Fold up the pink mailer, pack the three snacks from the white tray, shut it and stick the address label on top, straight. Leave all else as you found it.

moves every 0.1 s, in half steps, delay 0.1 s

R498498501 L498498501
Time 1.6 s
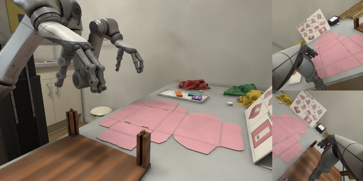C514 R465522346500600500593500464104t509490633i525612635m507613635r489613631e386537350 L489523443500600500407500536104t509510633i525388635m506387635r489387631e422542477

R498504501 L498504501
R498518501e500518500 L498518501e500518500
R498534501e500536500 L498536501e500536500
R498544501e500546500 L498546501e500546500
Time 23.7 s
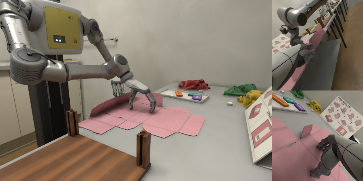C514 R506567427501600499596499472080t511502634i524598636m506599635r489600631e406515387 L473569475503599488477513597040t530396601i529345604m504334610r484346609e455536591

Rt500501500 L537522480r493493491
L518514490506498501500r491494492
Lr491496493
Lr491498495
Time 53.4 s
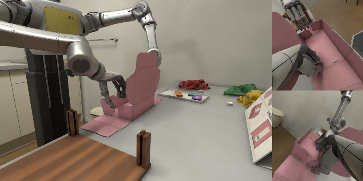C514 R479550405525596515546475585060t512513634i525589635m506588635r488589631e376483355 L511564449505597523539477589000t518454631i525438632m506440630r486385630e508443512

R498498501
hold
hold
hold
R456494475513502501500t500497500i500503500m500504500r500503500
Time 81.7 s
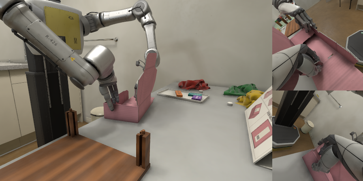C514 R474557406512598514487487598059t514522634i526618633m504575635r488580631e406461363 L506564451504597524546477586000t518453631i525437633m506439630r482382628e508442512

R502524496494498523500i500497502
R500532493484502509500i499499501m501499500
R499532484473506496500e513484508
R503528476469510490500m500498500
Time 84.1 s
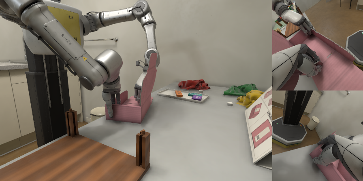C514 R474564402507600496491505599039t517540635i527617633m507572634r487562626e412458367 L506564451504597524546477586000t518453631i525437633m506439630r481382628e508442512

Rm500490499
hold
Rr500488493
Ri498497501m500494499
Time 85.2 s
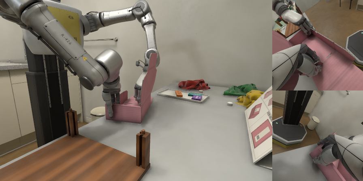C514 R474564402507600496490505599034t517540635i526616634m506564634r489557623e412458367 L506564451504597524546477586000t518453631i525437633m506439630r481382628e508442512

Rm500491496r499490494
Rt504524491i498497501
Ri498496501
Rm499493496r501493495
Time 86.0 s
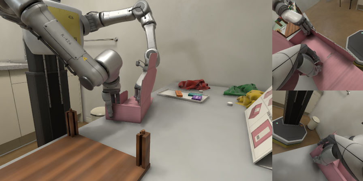C514 R474564401507600496490505599029t517542635i526615634m506560632r488553621e412458367 L506564451504597524546477586000t518453631i525437633m506439630r482382628e508442512

R499514503
R499516503m500493496
Rm500492496
R499514503m500491495
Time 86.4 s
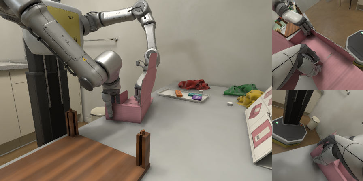C514 R474565402508600496490505599029t517542635i526614634m507560631r488553620e412459367 L506564451504597524546477586000t518453631i525437633m506439630r482382628e508442512

hold
R499514503
hold
R499510503t503514495i499498500m499494497r500496498
R499508503
Ri499499500
Rm500495498
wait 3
Rt499496500i500499500m500499500r500499500
Ri500499500r500499500
Rt499496500i500501500r500501500
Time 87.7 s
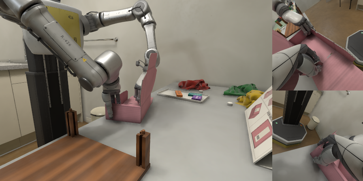C514 R474565402507600496490504599031t517539635i526613633m506559631r487552620e412460367 L506564451504597524546477586000t518453631i525437633m506439630r482382628e508442512

R500502500500502500500t499495501
hold
Rt500499500i499498500m500500499r500499500
Rt500502500r500499500
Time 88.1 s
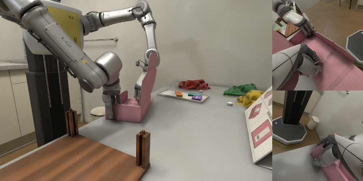C514 R474566402507600496491504600035t516535636i526614633m506560631r487552620e412460367 L506564451504597524546477586000t518453631i525437633m506439630r482382628e508442512

Rm500499500
Rt500502500m500499500
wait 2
R500500500
R500502500i500500501
R500504500
R500506500
Ri499498501
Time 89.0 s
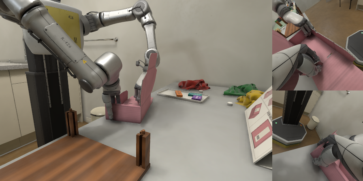C514 R474566402507600496491504600035t516536636i527615634m506560631r487552620e412460367 L506564451504597524546477586000t518453631i525437633m506439630r482382628e508442512

hold
Ri499498500
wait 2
R498500501498502494500i499500500
R497500502497502488500
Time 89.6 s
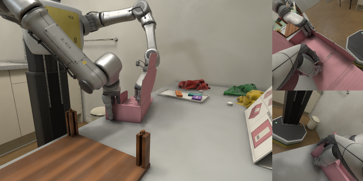C514 R474567402508600496491504600034t516536636i527613634m506560631r487552620e411460366 L506564451504597524546477586000t518453631i525437633m506439630r482382628e508442512

R496500501496500483500
R496500501496500483500
R497498502496500483500
R498496501496500483500
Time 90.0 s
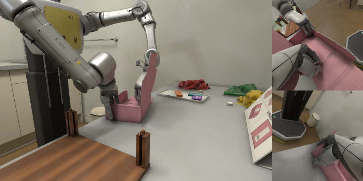C514 R474567402519598493492508599035t516536636i527614633m506560631r487552620e406459363 L506564451504597524546477586000t518453631i525437633m506439630r482382628e508442512

R498498501
R500498500499502496500
R501500502i499498501
hold
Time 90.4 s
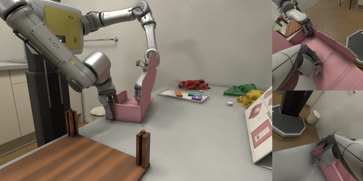C514 R474566402525597492493510599035t516536636i527615633m506560631r487553620e404459362 L506564451503597524546477586000t518453631i525437633m506439630r482382628e508442512

Lt502489495i500503499m500503499
Lt501496499i500501500m500501500r501500500e498516489
Ri499498500 L497510507t500501500i500499500m500499500r500499500
L497508507
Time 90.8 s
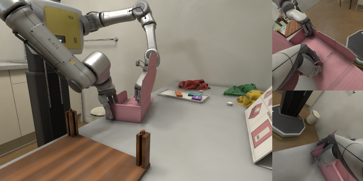C514 R474566402525597492493510599035t516536636i528614634m506560631r487552620e404460362 L506564451504597524546477586001t518455631i525436633m506439630r481381628e508443513

Le498514489
Ri499498501 L496506505
L496502505e499512496
L496500505
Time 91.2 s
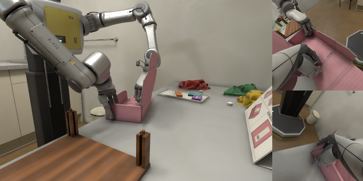C514 R474566402525597492493510599035t516536636i528614633m506560631r487552620e404460362 L506564452503597525546477585002t518455631i525435633m506438630r481381628e509444514

L498492504
L497454502e499476506
L497412499501500502500t500498499e501450526
L498398489496496501500r500501500e504454538
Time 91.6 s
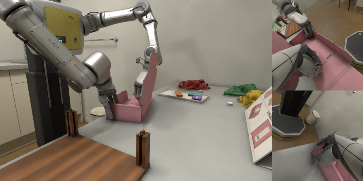C514 R474566402525597493493509599035t516536636i528614634m506560631r487552620e404459362 L506555452503597526547476585002t518455631i525435633m506438630r481381628e509438517

L493408476488490501500r500502500
Rt500501499 L487444460481484504500t499507502i500498501m500497502r503506501
Rt500500499 L484476445472482505500t498511503i500497502m500495504r505507502
Rm500501500 L481498440469480504500t498511503i500496502m500494504r505508502
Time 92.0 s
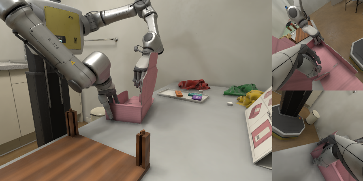C514 R474566402525597492493510599035t516536635i527614634m506559631r487552620e404459362 L504543443499599513539488592009t517460632i525434634m506435633r485386629e510434524

L483500439467478505500t499507502m500496502r504506502
L480500439467478505500t499504501m500497501r502505501
Rt500501501 L480500439466478504500i500499500r501504500
L480500439466478504500t500502500r500503500
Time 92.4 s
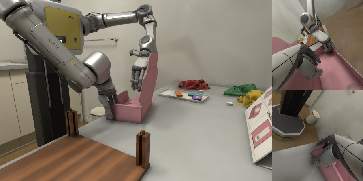C514 R474566402525597492493510599035t516536635i527614634m506560631r487552620e404459362 L500543429496599490524511597020t516467634i525431635m506431635r488394631e513447529

L483500444468480503500r500503500
Rt500502500 L489502466478488500500r500503500
L495502489490494500500r500503500
Rt500502499 Lr500503500
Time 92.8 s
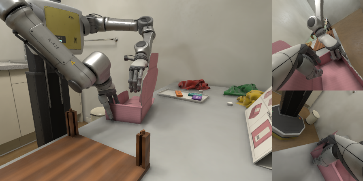C514 R474566402525597492493510599034t516537636i527614634m506560631r487552620e404459362 L498543420496597475514525596022t515468634i525431635m506430635r488398631e514460533

Rt500500499 Lr500503500
Lr500503500
Lr500503500
L497498502
Rt500501501 Lr500502500
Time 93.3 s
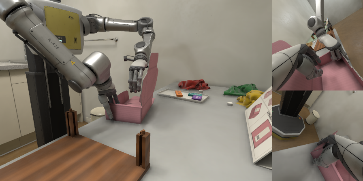C514 R474566402525597492493510599035t516536635i527614634m506560631r487552620e404459362 L497543420496597475514525596022t515468634i525431635m506430635r488402631e514460533

Rt500502500i500499500 Lr500503500
Rt500502500 L499498503r500503500
Lr500503500
Lr500503500
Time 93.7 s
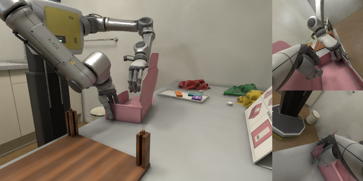C514 R474566402525597492493510599035t516537636i528614633m506560631r487552620e404459362 L497543420496597475514525596022t515468634i525431635m506430635r488405631e514460533

L493498486500502500500t500499500i500502500m500503500r500503500
L485500457t500498500i500504500m500505500r500505500
L479502434500502500500i500504500r500505500
L476504427500504500500t500498500i500504500m500505500r500505500
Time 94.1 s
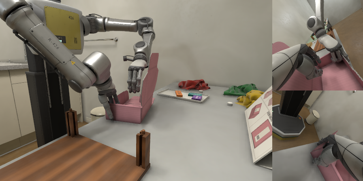C514 R474566402525597492493510599035t516537636i528614633m506560631r487552620e404459362 L496543414496597475515525596017t516467634i525433635m506434635r488410631e512461525

L479510434t500498500i500504500m500505500r500505500
L480524446t500498500i500504500m500505500r500505500
L485526464t500498500i500504500m500505500r500505500
L493514486t500497500i500505500m500505500r500505500
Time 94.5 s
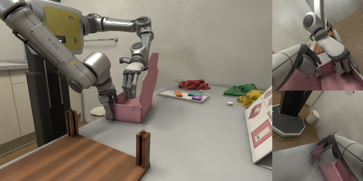C514 R474566402525597492493510599035t516537636i528615633m506560631r487552620e404459362 L491547401495597476517525595010t516465634i525438635m506440635r489417631e509466513

L499502498497502499500i500505500m500504500r500505500
Lt500497500i500505500r500505500
Lt500497501r500504500
Lt500497501r500504500
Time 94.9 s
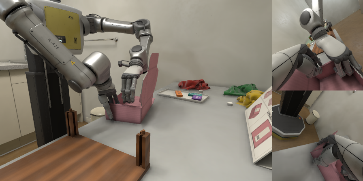C514 R474566402525597492493510599035t516537636i528615633m506560631r487552620e404459362 L491548400495597475518526595001t517462634i525444636m506445635r489423631e508467513

Lt501496500r500504500
L499502503t501494500r500504500
L499510503t501495498i499502499m500501499r500506500
L499514503t502483493i498509496m500505497r500508500
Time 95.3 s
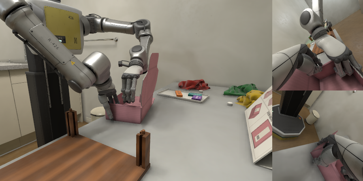C514 R474566402525597492493510599035t516537636i528615633m506560631r487552620e404459362 L491549400495597475518526595000t517457635i525445636m506445635r489428631e508468513

L498514501t503471486i496517492m500509496r500510500
L498512501t502478491i497513495m500506498r500510500
L498516501t502489495i498507497m500502499r500509500
L498522501502500499500t500498499i499502499m499499500r500506500
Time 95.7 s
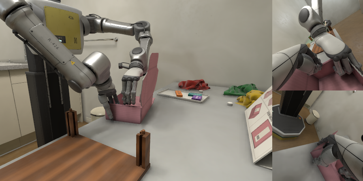C514 R474566402525597492493510599035t516537636i528615633m506560631r487552620e404460362 L491550400495596474517526595000t518454633i525446635m507448634r489440631e508470514

Rt500500499 L498528501t500500499i500500499m499498501
Rt500499499 L498530501i500499500m500499501
hold
Lt500498499
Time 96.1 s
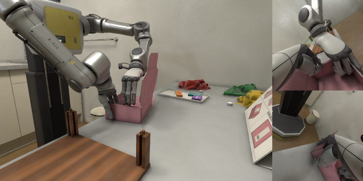C514 R474566402525597492493510599035t516536635i528615633m506560631r487552620e404460362 L491551399495596474517527595000t517457633i525446634m506446635r489445631e508471513

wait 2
Rt500501500
hold
R500500500500500500500 L500500500500500500500
hold
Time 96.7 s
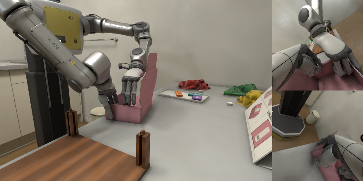C514 R474566402525597492493510599035t516536635i528615633m506560631r487552620e404460362 L491551399494596474517527595000t517457633i525446634m506447635r489445631e508471514

hold
Rt500500501
hold
hold
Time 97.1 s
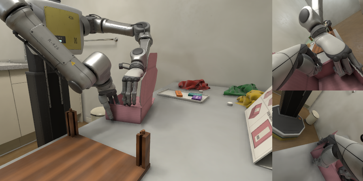C514 R474567402524597493493509599036t516536635i528615633m506560631r487552620e404460362 L491551399494596474517527595000t517457633i525445635m506446635r489445631e508471513

L498506504i500501500
R497498502498498497500 L497514507502500496500
R495496503 L497520507
L496526505
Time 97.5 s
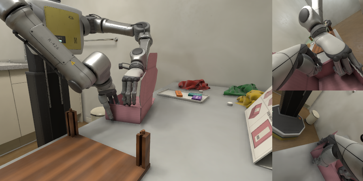C514 R474566402525596492493510599035t516536636i528615633m506560631r487552620e404459362 L491551399495596474517527595000t517457633i525445635m506446635r489445631e508471513

Ri499499500 L498528504
R499500503499498498500 Lt500497500
Li500502500
Rt500501499
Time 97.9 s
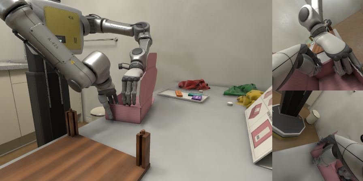C514 R474566402525596492493510599035t516536636i528614633m506559630r487552620e404459362 L491551399495596473517527595000t517456633i525445635m506446635r489445631e508471513

Rm500502501 Li499502499
R497498502
Rt500502499
Rm500501500
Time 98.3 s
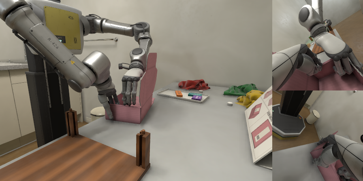C514 R474566402526596492493510599035t516536635i528614633m506560631r487552620e404459362 L491551399495596473517527595000t517456634i525445635m506446635r489445631e508472514

R498496504t500502500 L498520504t500501500i500498500m500496500r500496501
R498490504 L498506504t498513501i501486501m500484501r500486501
R498488501 L498486504t496524501i501471502m500473501r500475501
Rt500500501 L497464502t496523500i500473501r500481500
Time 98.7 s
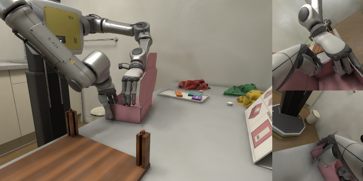C514 R474566402525596492493510599034t516537635i528615633m506560631r487552620e404458362 L491551400495597474517526595010t516464634i525438636m507437635r489435632e508469513

Rt500499500 L497438509502498499500i499484498m500484499r500490499
R496496505t500499500 L498424518504494499500i499495498m500493499r500493499
L502444535507484500500i500499500r500494499
L503480551513474501500t500501500
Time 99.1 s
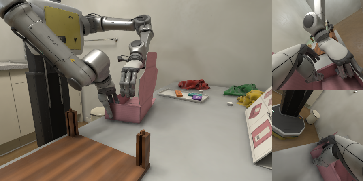C514 R474565402526596492492511599035t516536635i528614633m506560631r487552620e404458361 L491538402496597476514524596051t513482634i525415635m507415635r489417632e510453515

L503504547511478502500
Lm500501500
Rm500499500
hold
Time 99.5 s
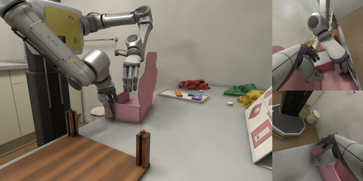C514 R474565402526596492492511599035t516536635i528614633m506560631r487552620e404458361 L492538409498598481502519598052t513483634i525416636m507415635r488415631e510448516

Ri499500500 L499500513503494501500
Rt500501500 L502504538508482502500
R499496503500500500500 L502508557513472501500
L504510565514470500500
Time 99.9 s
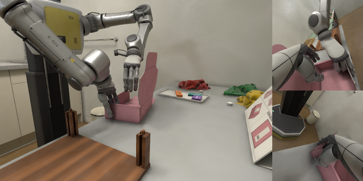C514 R474565402526596492492511599035t516536636i528615633m506560631r487552620e404458362 L492539413499599485494515599051t513483634i525416636m507416635r489415631e510443517

L504512565516468501500
L504514565516468501500
L507522560516470501500e493472493
Rt500501499 L510538554513474501500e496494491
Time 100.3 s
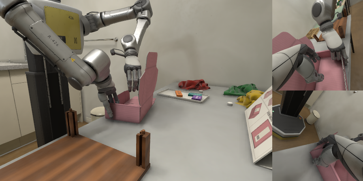C514 R474565402526596492492511599035t516536636i528615633m506560631r487552620e404458362 L493542427500600495471505596051t513483634i525416636m507416635r489415631e509436518

R498498501i499499500 L516558538510480500500e501528487
L519578516507490500500
L517584500
L509578499
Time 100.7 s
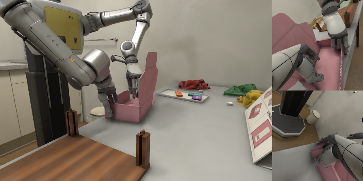C514 R474565402526596492492511599035t516536635i528614633m506560631r487552620e404458362 L497556433499600502460498592051t513483634i525416636m507416635r489415631e510446516

L501564502
L497548502e499554496
L498530501e497532492
L498520504m500499500
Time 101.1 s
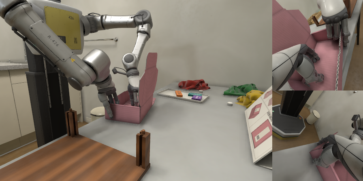C514 R474564402526596492492511599034t516536635i528614633m506559631r487552620e404458362 L498567433500600501460499592050t513483634i525417635m507416635r489415631e510456516

Li500497501
Rt500501501
Li500496501
R501500502500500500500t499496500i500502499m500502500r500504502 Lm500498501
Rt500499499
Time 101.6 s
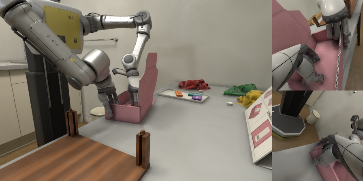C514 R474565402526596492492510599035t516536636i528614633m505559631r487552620e404458362 L498567432500600500460500592050t513483634i525418635m507416635r489415631e510456516

Rt500499499i499502499m499502500 Li500495501
Rt500499499i499503499m499502500r500504502 Li500494501
R498498501t500497500i500503499m500502500
Rt499497500i501503499m501502500r500504502 Li501493501
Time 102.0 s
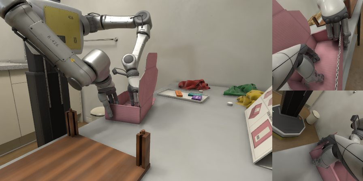C514 R474565402526596492492510599039t516534635i527618631m505561631r487558622e404458362 L498567433500600500460500592050t513483634i525418635m506416635r489415631e510456516

Ri501503499m501502500r500504502 Lm500498501
Rm501502500r500504502 Lm500497501
Ri500502499r500504502 Li501492500
Ri500502499m500502500r501504502
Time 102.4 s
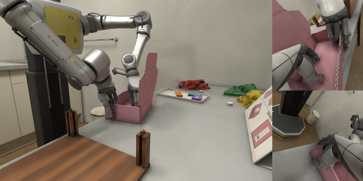C514 R474565402525596492493510599044t515532635i528621630m506563630r487563625e404458362 L498567433500600500460500592050t513483634i525418635m507416635r489415631e510456516

Rr501504502 Li501491500
Ri500502499m499502500r501504501 Li501492501
Rm499502500r501504501 Lm500497502
R498490501t498488500i497463507m501522506r501516504 Li500493501
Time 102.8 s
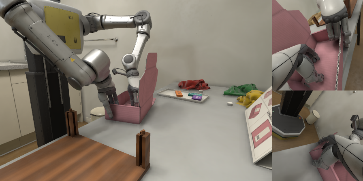C514 R474565402525596492493510599046t515531635i528623629m505564630r488568627e404458362 L498567433500600501460500592051t513483634i525416635m507415635r489415631e510456516

R498472501t497484499i497463507m501526506r500518504
R499454503t498484499i498474503m502526504r500514502
R501440502i494479500m503524500r500508500 Li500492501
R502424496501502497500i494480500m504518499r500504500
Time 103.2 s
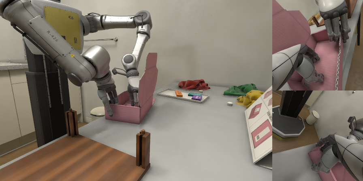C514 R473559402525597492493511599063t513515634i530599635m504589636r489586631e403452361 L498567432500600500460500592051t513482634i525415635m506415635r489415631e510456516

R507408485506506498500i494482499m504512498
R515414465514516500500i495485499m505504499 Lt500502501i501494501
R522448436526530502500i497496499m500492500 Lt499503501i501495501
R525480417534540503500i500507501m498487501 Li501496501m501500502
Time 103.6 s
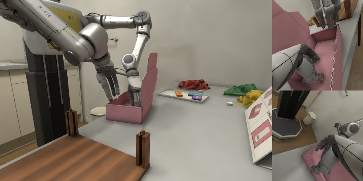C514 R475543399525597494498506600063t512513634i524580635m509603635r489589631e398445359 L498567433500600500460500592051t513481634i524413636m506413635r489415631e510456516

R527494409537544504500i501509501m498489500 Lt499505500m501501501
R527496409536544502500m499494500 Li502496500
R525496410536544502500 Lt499504500
R527496411536546502500 Lt499504500i501496500
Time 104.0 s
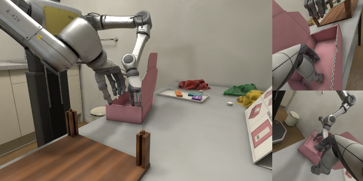C514 R481540380523596514531479593060t512513634i524588635m507589635r489589631e389457355 L498567432501600500460501592051t513482634i525415636m506415636r489415631e510456516

R528498413534546503500
R540500434531542503500 Lm501500501
R561504473523534501500
R577508510513526501500 Lt499504500i501497500
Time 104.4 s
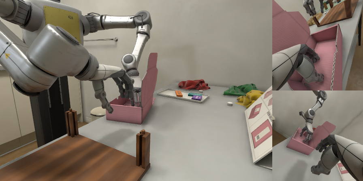C514 R488540365527592530557460572060t512513634i524588635m507589635r489589631e391467357 L498567432501600500460500592052t513483634i525414636m506415636r489415631e510456516

R584510534504518499500e555522528
R567508537499512498500
R536504524 Lm501500501
Ri502506500 Li501497500
